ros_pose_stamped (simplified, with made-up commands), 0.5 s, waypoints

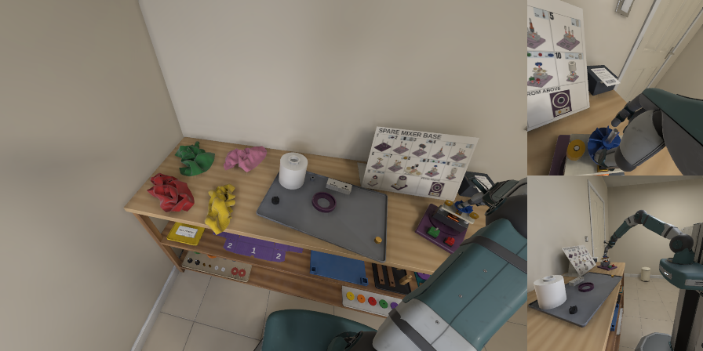R 637 -476 152, 29 12 -95, 44 -90 2, 27, tips 15 18 125, 15 76 126, 6 44 74. Base. Camera 19 190 780, 69 15 -71, 21 -98 0
pose: {position: {x: 0.6369, y: -0.4760, z: 0.1515}, orientation: {x: -0.961, y: -0.225, z: -0.158, w: 0.025}}
gripper: {position: 0.0273}
thumb: {thumb_x: 0.0151, thumb_y: 0.0177, thumb_z: 0.1246}
index: {index_x: 0.0155, index_y: 0.0762, index_z: 0.1258}
middle: {middle_x: 0.0063, middle_y: 0.0437, middle_z: 0.0737}
base: {forward: 0.0000, left: 0.0000, turn_left: 0.000}

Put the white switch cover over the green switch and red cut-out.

pose: {position: {x: 0.6476, y: -0.4375, z: 0.1771}, orientation: {x: -0.953, y: -0.262, z: -0.147, w: 0.027}}
gripper: {position: 0.0393}
thumb: {thumb_x: 0.0151, thumb_y: 0.0097, thumb_z: 0.1246}
index: {index_x: 0.0155, index_y: 0.0842, index_z: 0.1258}
middle: {middle_x: 0.0063, middle_y: 0.0437, middle_z: 0.0739}
base: {forward: -0.0002, left: 0.0000, turn_left: 0.000}
